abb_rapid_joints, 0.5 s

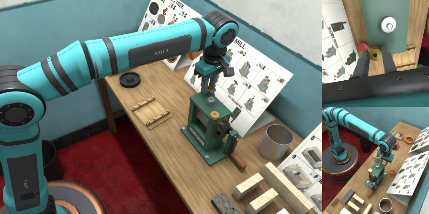R joints 14 11 80 0 89 -100, 748 -173 223, 0 0 -100, -100 7 0, 26. Camera 226 -553 800, 43 53 -73, 77 -64 0
MoveAbsJ [14.1,10.9,80.2,-0.2,88.9,-100.3], vmax, fine, tool0;
g_MoveTo 26.5;

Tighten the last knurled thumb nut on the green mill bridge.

MoveAbsJ [14.0,10.8,80.4,-0.4,88.6,-26.9], vmax, fine, tool0;
g_MoveTo 0.0;
